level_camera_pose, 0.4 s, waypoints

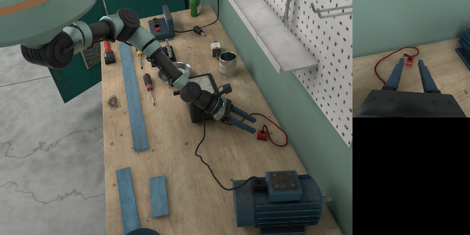R 156 856 826, 81 56 -17, -20 0 -98, 39. Camera 924, -8 69 72, 99 12 0
R539714456581556483480500402039

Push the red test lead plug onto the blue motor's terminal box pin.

R537716458582555483480500402039
